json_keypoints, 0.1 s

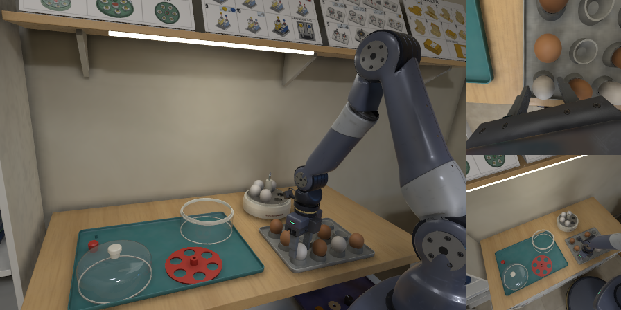R 399 -15 43, 0 0 -100, 10 -100 0, 55. Base. Camera -52 612 540, 75 -59 -29, -60 -79 7
{"arm": {"points": [398.9, -14.9, 162.8, 395.5, 22.2, 42.7, 402.8, -52.7, 42.9]}, "base": [0.0, 0.0, 0.000]}

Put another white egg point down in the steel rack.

{"arm": {"points": [399.2, -14.8, 162.9, 396.4, 14.1, 42.8, 402.2, -44.5, 43.0]}, "base": [-0.1, -0.2, 0.000]}
